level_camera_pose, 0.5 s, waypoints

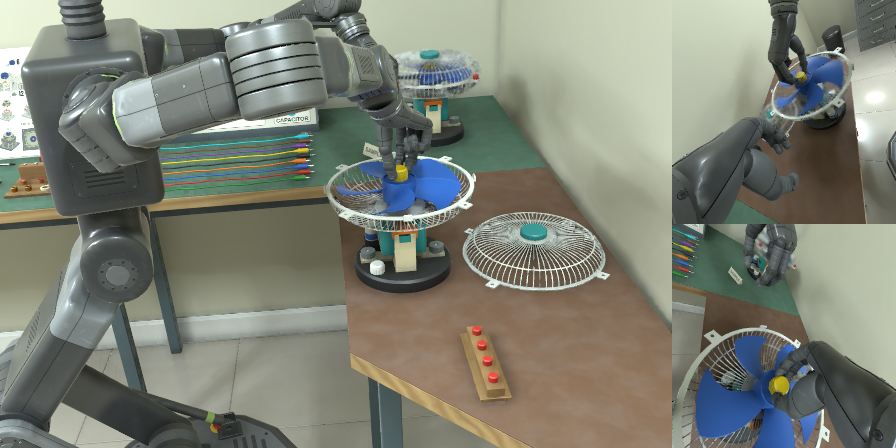R 70 490 1108, 0 100 0, 58 0 82, 21, tips 14 28 124, 24 64 126, 6 65 125, -10 41 61, -21 39 55. L 36 460 1342, 0 100 0, -60 0 80, 37, tips 15 -21 124, 24 -72 125, 6 -73 125, -10 -40 66, -21 -39 60. Camera 688, -3 47 88, 100 7 0
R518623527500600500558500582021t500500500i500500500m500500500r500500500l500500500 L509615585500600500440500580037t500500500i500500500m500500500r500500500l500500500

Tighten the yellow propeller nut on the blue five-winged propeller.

R518623527499600500598501518007t503518495i498489497m499492497r500501496l500501497 L509615586i500501500
